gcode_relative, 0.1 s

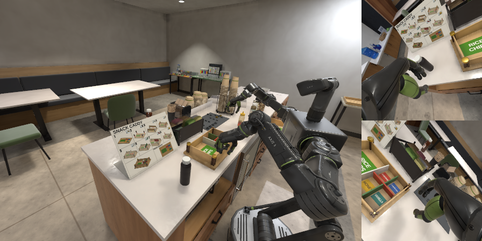R 421 -293 454, 0 0 -100, 100 -1 0, 42, tips 15 19 124, 24 75 125, 6 76 125, -10 41 65, -22 39 59. L 425 285 453, 0 0 -100, -100 1 0, 21, tips 15 -29 124, 24 -64 125, 6 -65 125, -10 -40 66, -21 -40 60. Base. Camera 430 922 888, 30 -85 -43, -93 -35 4

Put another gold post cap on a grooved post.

T1 G91 G1 X1.1 Y1.6 Z0.0
T2 G91 G1 X0.9 Y1.7 Z-0.8
M100 (base) -2.6 -3.6 0.1
